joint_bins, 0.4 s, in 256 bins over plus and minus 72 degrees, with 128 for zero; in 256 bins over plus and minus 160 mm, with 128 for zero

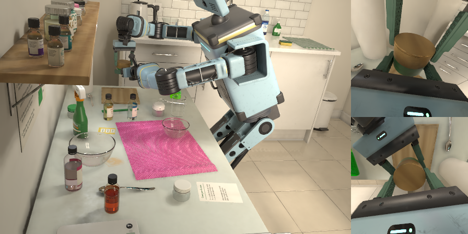R joints 110 38 -70 94 83 -104 131, 546 -212 182, 0 0 -100, 97 23 0, 74. L joints 102 6 -98 87 -4 -22 83, 548 -215 139, 47 -85 -25, -87 -49 1, 72. Torso joints 376. Base. Camera 648 1533 714, -21 -88 -43, -98 18 10

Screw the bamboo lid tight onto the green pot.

128 128 128 128 128 128 133 150 128 128 128 128 128 128 128 146 128 128 128 128
